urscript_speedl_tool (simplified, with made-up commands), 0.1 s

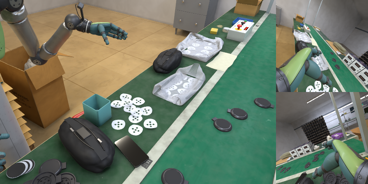R -338 435 346, 88 34 33, 44 -33 -84, 96, tips 15 -12 123, 21 106 124, 4 106 125, -13 107 122, -28 104 102. L -94 383 945, 69 41 -60, -68 7 -73, 96, tips 15 12 123, 21 -106 124, 4 -106 125, -13 -107 122, -28 -104 102. Camera 701, 1 59 80, 100 -2 0

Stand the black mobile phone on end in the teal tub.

right: speedl(in_tool([0.000, 0.000, 0.000, 0.00, 0.00, 0.00]), a=5)
right: rq_move(0)
right: set_thumb([0.000, 0.000, 0.000])
right: set_index([0.000, 0.000, 0.000])
right: set_middle([0.000, 0.000, 0.000])
right: set_ring([0.000, 0.000, 0.000])
right: set_little([0.000, 0.000, 0.000])
left: speedl(in_tool([0.000, 0.000, 0.000, 0.00, 0.00, 0.00]), a=5)
left: rq_move(0)
left: set_thumb([0.000, 0.000, 0.000])
left: set_index([0.000, 0.000, 0.000])
left: set_middle([0.000, 0.020, 0.000])
left: set_ring([0.000, 0.000, 0.000])
left: set_little([0.000, 0.000, 0.000])
